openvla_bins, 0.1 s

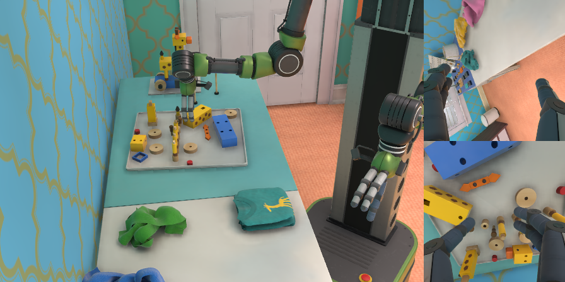R -78 -104 1792, 4 83 55, -10 55 -83, 60, tips 0 -39 146, 12 38 147, -12 38 147. L 356 158 1139, -43 90 -11, 43 31 85, 126, tips 0 75 145, 12 -74 147, -12 -74 147. Base. Camera 1029, -4 -83 -56

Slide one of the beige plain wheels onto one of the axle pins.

128 141 121 129 128 129 122 128 128 128 128 128 128 128 128 128 128 128 128 128 128 128 255 128 128 128 128 128 128 128 128 128 128 128 128
